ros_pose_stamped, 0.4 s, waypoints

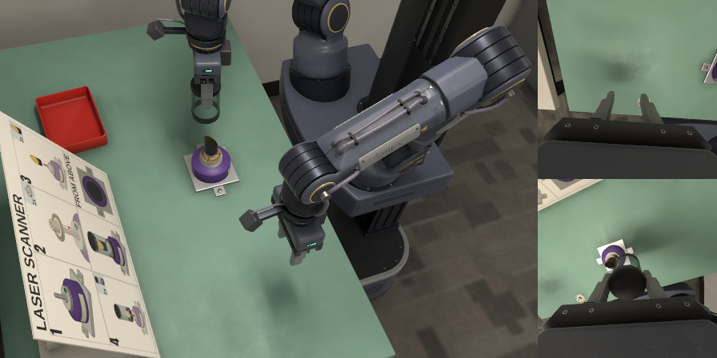R 417 23 201, 0 0 -100, -23 -97 0, 57. L 368 366 144, 0 0 -100, 0 -100 0, 46. Base. Camera 639 760 1014, -27 -51 -82, -93 35 9
right_pose: {position: {x: 0.4175, y: 0.0233, z: 0.2015}, orientation: {x: -0.993, y: 0.117, z: -0.002, w: 0.001}}
right_gripper: {position: 0.0566}
left_pose: {position: {x: 0.3684, y: 0.3664, z: 0.1444}, orientation: {x: 1.000, y: 0.000, z: -0.002, w: 0.002}}
left_gripper: {position: 0.0461}
base: {forward: 0.0000, left: 0.0000, turn_left: 0.000}

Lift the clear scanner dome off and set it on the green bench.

right_pose: {position: {x: 0.4120, y: -0.0534, z: 0.1746}, orientation: {x: -0.942, y: 0.336, z: -0.001, w: -0.003}}
right_gripper: {position: 0.0467}
left_pose: {position: {x: 0.3943, y: 0.2260, z: 0.1465}, orientation: {x: 1.000, y: 0.000, z: -0.002, w: 0.001}}
